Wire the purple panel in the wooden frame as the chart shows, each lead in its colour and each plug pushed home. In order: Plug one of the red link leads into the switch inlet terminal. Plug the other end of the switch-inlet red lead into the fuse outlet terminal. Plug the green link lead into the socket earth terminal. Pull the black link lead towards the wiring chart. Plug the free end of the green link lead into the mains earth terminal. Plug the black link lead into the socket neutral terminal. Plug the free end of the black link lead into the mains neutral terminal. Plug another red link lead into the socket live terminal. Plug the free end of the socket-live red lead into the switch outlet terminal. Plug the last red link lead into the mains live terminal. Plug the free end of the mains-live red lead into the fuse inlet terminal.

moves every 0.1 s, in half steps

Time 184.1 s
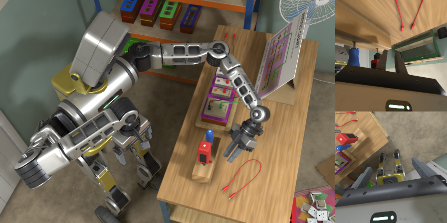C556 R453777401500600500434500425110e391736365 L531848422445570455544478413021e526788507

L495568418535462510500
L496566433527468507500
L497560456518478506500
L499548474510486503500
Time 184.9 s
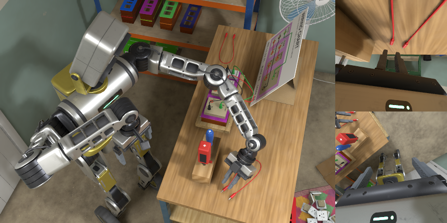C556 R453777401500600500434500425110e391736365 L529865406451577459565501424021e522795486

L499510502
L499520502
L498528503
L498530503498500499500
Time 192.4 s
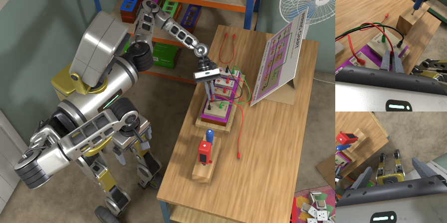C556 R453778401500600500434500425110e391736365 L521853502516564425402500479009e456792580

hold
L500500500500500500500
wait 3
L500500500500500500513
hold
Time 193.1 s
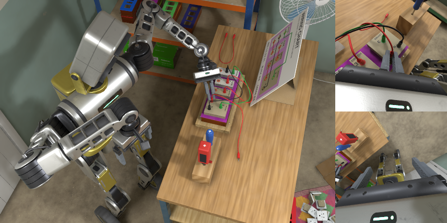C556 R453777401500600500434500425110e391736365 L521853502516564425402500479009e456792580

hold
hold
L499496504
L498484513
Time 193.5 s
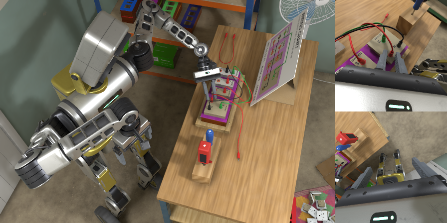C556 R453777401500600500434500425110e391736365 L521852503516564425402500479022e455792580

L496468522502500501500
L494450525500500503500
L496438519500496507500
L502436504497490515500
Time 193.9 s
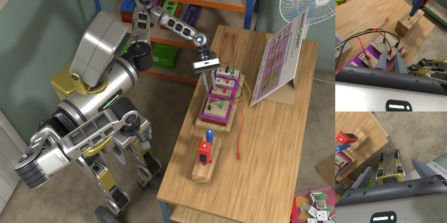C556 R453777401500600500434500425110e391736365 L520841507515565426403496477022e450788580

L508444486494486525500e516478502
L513456468493480537500e539482501
L517468456492474546500e557478499
L519478450491470550500
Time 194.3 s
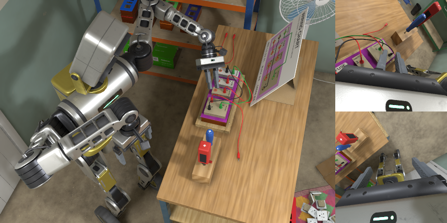C556 R453777401500600500434500425110e391736365 L523832500509565424413467462022e457783580

L520488448493468551500
L521494446494468553500
L520496448497468552500
L522498449499468553500
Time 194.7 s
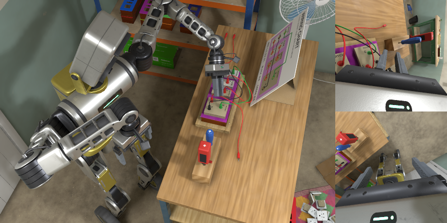C556 R453777401500600500434500425110e391736365 L528831488501564423444437446022e473778577

L521498451502466553500
L519500450503466551500
L519500450503466551500
L519500450505466551500
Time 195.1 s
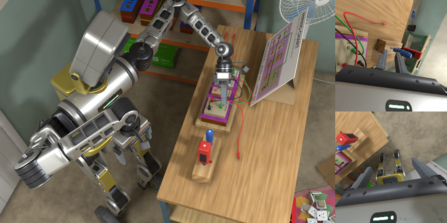C556 R453777401500600500434500425110e391736365 L532831477495565424487424436022e486777572

L519500450507464549500
L519500450508462550500
L519502450509462549500
L521508451512462548500
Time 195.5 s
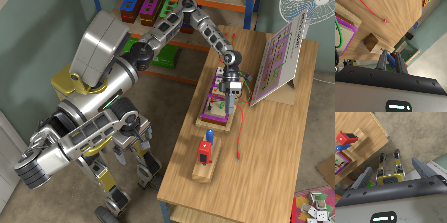C556 R453777401500600500434500425110e391736365 L536831466491567427533432434022e498780564

L521514451513462547500
L519526452517460544500
L518536454521460542500
L517550456524460542500
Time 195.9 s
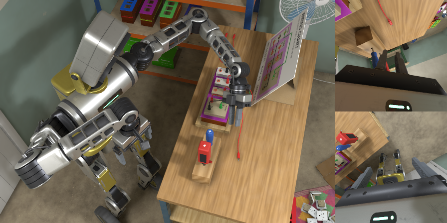C556 R453777401500600500434500425110e391736365 L540838456488574433570459442022e508786554

L517558456526460539500
L517566456527458534500e542522434
L516570457528458530500
L515570462524462525500
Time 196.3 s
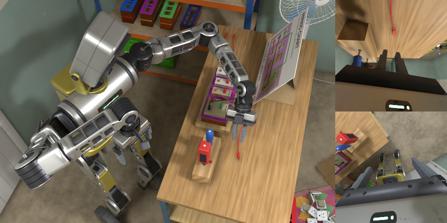C556 R453777401500600500434500425110e391736365 L544852446487583446592490461022e517791540

L511568471520470520500
L507562483513480512500
L504548491508488506500
L502526497
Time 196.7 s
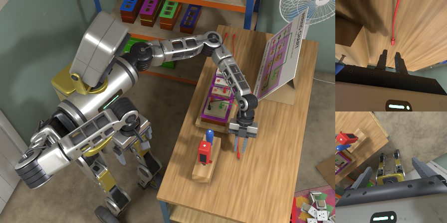C556 R453777401500600500434500425110e391736365 L546864443486586452596501474022e521796531

L501506498500498500500
hold
hold
L500510500
L500522500
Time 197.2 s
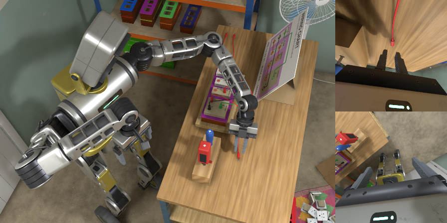C556 R453777401500600500434500425110e391736365 L546864442487586451597500474022e521796530

L499530502
L500532500
L500530500501500498500
L500524500
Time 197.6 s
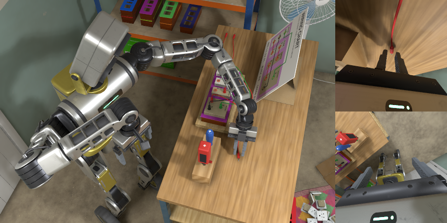C556 R453777401500600500434500425110e391736365 L545872443487587452597500474022e521799529

L500518500
L499512502
L500506500
hold
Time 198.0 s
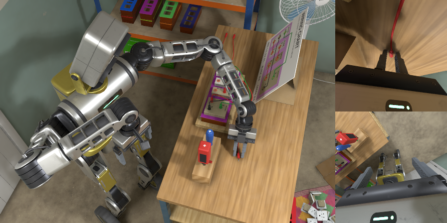C556 R453777401500600500434500425110e391736365 L545874443487587452597500474022e521800528

hold
hold
L500502500500500500478
hold
hold
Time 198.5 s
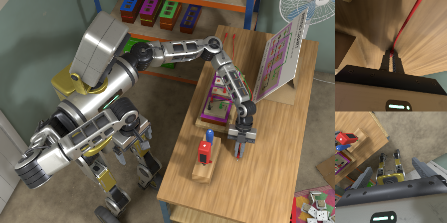C556 R453777401500600500434500425110e391736365 L545874443487587452597500474010e521800528

hold
L502490501500502497500
L500470503498504496500
L501448506496510492500
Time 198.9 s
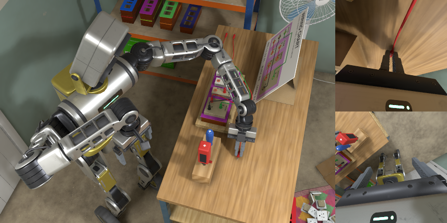C556 R453778401500600500434500425110e391736365 L546871443488586451596498473009e520799529

L502438514492518484500
L505434521488528476500
L503432527482538470500
L503430530480542466500
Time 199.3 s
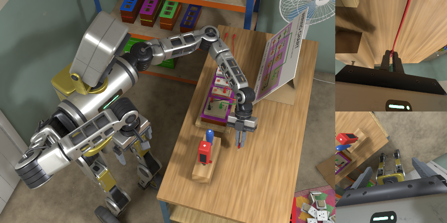C556 R453777401500600500434500425110e391736365 L546859446491584447589483458009e518793539

L504430532478542462500
L503430534478542459500
L502428536476542458500
L502428536475540460500
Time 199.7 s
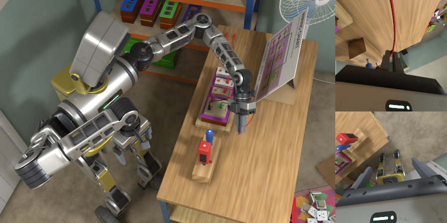C556 R453777401500600500434500425110e391736365 L547842455497575434558448438009e511788551

L501432540476538458500
L497442545479538458500
L494456550483538458500
L493470554488538459500
